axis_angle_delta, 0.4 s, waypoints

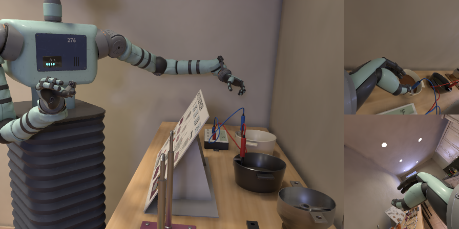R 492 -176 316, 97 21 14, 11 -85 52, 26, tips 13 20 104, 18 59 106, 4 59 105. L 379 643 232, 53 -73 -44, -73 -65 21, 26, tips 13 -20 105, 18 -59 106, 4 -59 106. Base. Camera 1208 -490 438, -72 66 -23, 67 74 4

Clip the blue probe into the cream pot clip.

done
